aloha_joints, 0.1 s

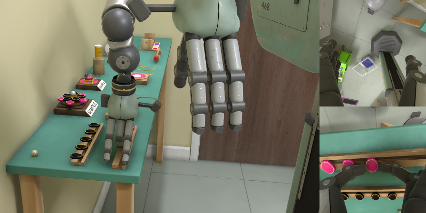R joints 89 31 -114 111 -69 -10 97, 437 -155 16, -1 -5 -100, 33 94 -5, 19, tips 0 -20 129, 23 100 131, 0 17 130, -23 96 134. L joints -21 137 34 131 -62 34 -108, 404 270 311, 0 0 -100, 0 -100 0, 126, tips 0 76 145, 23 -74 147, 0 -74 147, -23 -74 147. Torso joints 798. Base. Camera 570 704 488, -24 -89 -39, -97 24 4
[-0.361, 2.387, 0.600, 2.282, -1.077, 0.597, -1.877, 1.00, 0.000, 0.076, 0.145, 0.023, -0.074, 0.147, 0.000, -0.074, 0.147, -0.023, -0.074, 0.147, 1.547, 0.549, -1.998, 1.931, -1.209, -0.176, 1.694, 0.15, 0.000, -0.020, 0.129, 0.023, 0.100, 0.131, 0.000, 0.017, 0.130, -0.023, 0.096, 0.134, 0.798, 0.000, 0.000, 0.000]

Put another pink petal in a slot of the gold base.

[-0.361, 2.387, 0.600, 2.282, -1.077, 0.597, -1.877, 1.00, 0.000, 0.076, 0.145, 0.023, -0.074, 0.147, 0.000, -0.074, 0.147, -0.023, -0.074, 0.147, 1.546, 0.546, -1.999, 1.929, -1.211, -0.176, 1.695, 0.03, 0.000, -0.018, 0.128, 0.023, 0.094, 0.136, 0.000, 0.013, 0.129, -0.023, 0.092, 0.137, 0.798, 0.000, 0.000, 0.000]
